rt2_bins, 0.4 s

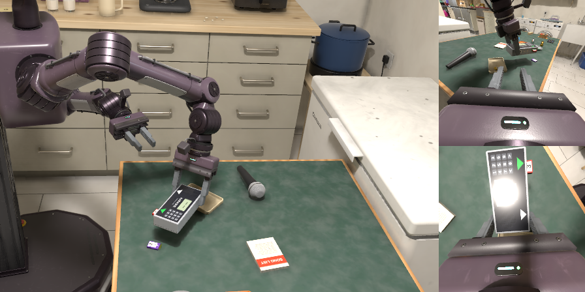R 411 -471 78, -25 -27 -93, -73 68 0, 70. L 340 -252 115, 33 -93 -18, -94 -34 0, 36. Camera 90 -1464 897, 31 79 -53, 94 -32 8

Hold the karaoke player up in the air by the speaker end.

0 124 158 139 128 129 71 116 102 72 123 128 128 128 172
